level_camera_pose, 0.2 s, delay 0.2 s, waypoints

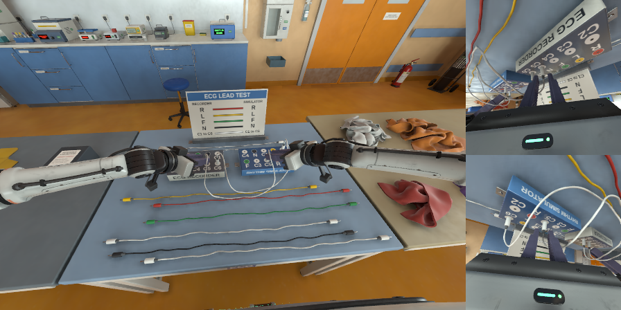R 157 451 439, -44 65 62, -82 0 -58, 24. L -118 452 417, 42 64 64, -83 -1 55, 24. Base. Head -4 46. Camera 537, 0 72 70, 100 0 0
R539613360456565562418500442024 L471613354542564564417499555024 B500500500 E500500

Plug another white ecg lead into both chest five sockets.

R540604358458569559420504440024 L470604352539569561418496557024
